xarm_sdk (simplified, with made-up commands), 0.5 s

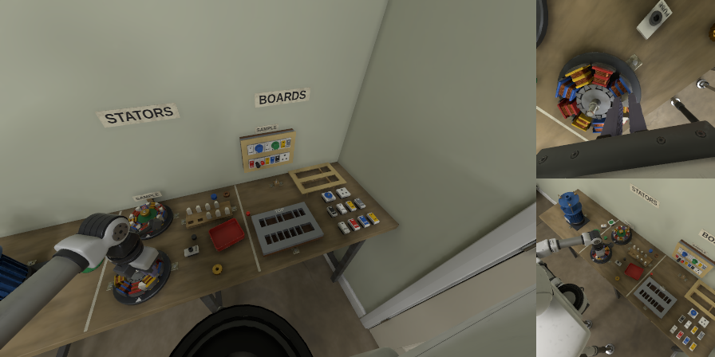R 565 233 65, 0 0 -100, -50 -86 0, 11. Base. Camera 249 -26 640, 69 -23 -68, -32 -95 0
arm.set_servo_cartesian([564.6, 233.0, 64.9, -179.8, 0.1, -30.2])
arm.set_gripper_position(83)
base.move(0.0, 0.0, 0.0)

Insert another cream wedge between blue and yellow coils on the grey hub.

arm.set_servo_cartesian([564.5, 232.8, 57.1, -179.8, 0.1, -30.2])
arm.set_gripper_position(183)
